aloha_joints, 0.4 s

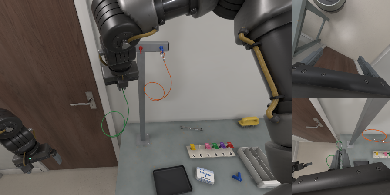R joints 133 9 -114 105 -68 6 6, 573 -90 547, 51 -5 -86, -4 -100 4, 7. L joints 88 36 -108 86 -70 -1 141, 554 305 221, 0 0 -100, 0 100 0, 110. Torso joints 884. Head -20 38. Camera 131 -30 833, 74 -27 -62, -34 -94 0
[1.527, 0.622, -1.887, 1.506, -1.229, -0.012, 2.459, 1.00, 2.320, 0.151, -1.993, 1.840, -1.194, 0.113, 0.105, 0.07, 0.884, -0.350, 0.664]

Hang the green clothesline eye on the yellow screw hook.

[1.528, 0.622, -1.887, 1.507, -1.229, -0.012, 2.459, 1.00, 2.507, 0.092, -2.044, 1.699, -1.216, 0.225, 0.147, 0.00, 0.884, -0.349, 0.664]
